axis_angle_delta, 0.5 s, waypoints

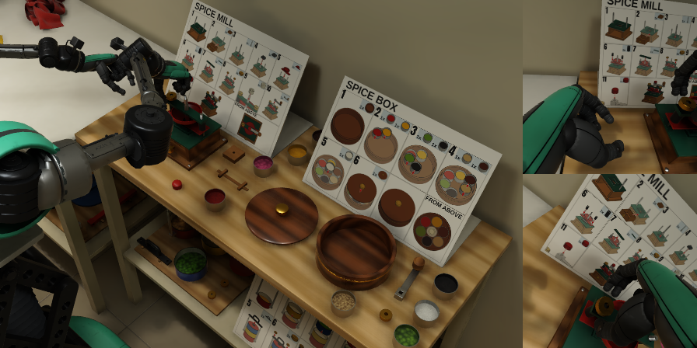R 593 56 146, 0 0 -100, 100 -1 0, 41, tips 15 19 124, 23 75 125, 6 75 125, -10 40 65, -22 40 58. L 550 198 127, 16 -66 -73, -98 -22 -2, 15, tips 15 -26 124, 15 -69 125, 7 -43 74, -10 -41 66, -21 -39 59. Base. Camera -250 -994 1231, 52 45 -72, 66 -75 0

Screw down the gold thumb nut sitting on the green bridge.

right position: 2.4 1.6 0.2; gripper: 3.3; thumb: 0.0 0.0 0.0; index: 0.0 0.1 0.0; middle: 0.0 0.0 0.0; ring: 0.0 0.0 0.0; little: 0.1 -0.1 0.2
left gripper: 1.5; thumb: 0.0 0.0 0.0; index: 0.0 0.0 0.0; middle: 0.0 0.0 0.0; ring: 0.0 0.0 0.0; little: 0.0 0.0 0.0
base: 0.0 0.0 0.0
